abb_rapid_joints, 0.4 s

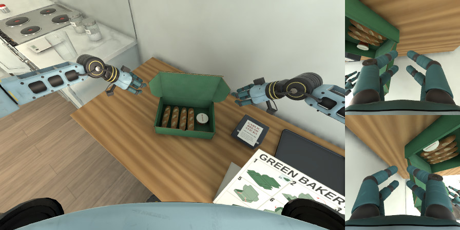R joints 58 80 -69 111 -94 42 82, 527 -288 193, 52 38 -77, -59 81 0, 17, tips 18 -17 131, 19 16 131, -19 17 131, -19 -16 131. L joints 83 53 -95 92 -82 41 70, 591 152 191, 38 -52 -76, 80 60 0, 17, tips 19 17 131, 19 -17 131, -19 -16 131, -19 16 131. Torso joints 795. Base. Head 0 56. Camera 125 0 643, 56 0 -83, 0 -100 0
T_ROB_R: MoveAbsJ [57.8,79.8,-69.3,111.1,-94.2,41.8,81.9], vmax, fine, tool0;
T_ROB_R: g_MoveTo 17.3;
T_ROB_R: Set_thumb [18.4,-17.0,130.6];
T_ROB_R: Set_index [18.6,16.4,130.7];
T_ROB_R: Set_middle [-18.6,16.6,130.7];
T_ROB_R: Set_ring [-18.6,-16.1,130.7];
T_ROB_L: MoveAbsJ [83.1,52.6,-95.1,92.1,-81.6,40.8,69.8], vmax, fine, tool0;
T_ROB_L: g_MoveTo 17.1;
T_ROB_L: Set_thumb [18.5,16.5,131.3];
T_ROB_L: Set_index [18.6,-16.8,131.2];
T_ROB_L: Set_middle [-18.6,-16.5,130.9];
T_ROB_L: Set_ring [-18.6,16.4,130.6];
Set_torso [795.2];
Set_base [0.0,0.0,0.0];
Set_head [0.1,56.0];

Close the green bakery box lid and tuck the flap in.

T_ROB_R: MoveAbsJ [57.8,79.3,-69.3,110.4,-94.1,41.9,81.6], vmax, fine, tool0;
T_ROB_R: g_MoveTo 17.7;
T_ROB_R: Set_thumb [18.4,-17.3,130.8];
T_ROB_R: Set_index [18.6,16.8,130.6];
T_ROB_R: Set_middle [-18.6,17.0,130.6];
T_ROB_R: Set_ring [-18.6,-16.4,130.7];
T_ROB_L: MoveAbsJ [83.0,52.3,-94.9,91.3,-81.2,41.0,69.2], vmax, fine, tool0;
T_ROB_L: Set_thumb [18.5,16.6,131.0];
T_ROB_L: Set_index [18.6,-16.8,130.6];
T_ROB_L: Set_middle [-18.6,-16.9,131.0];
T_ROB_L: Set_ring [-18.6,16.8,130.7];
Set_base [0.1,0.1,0.0];
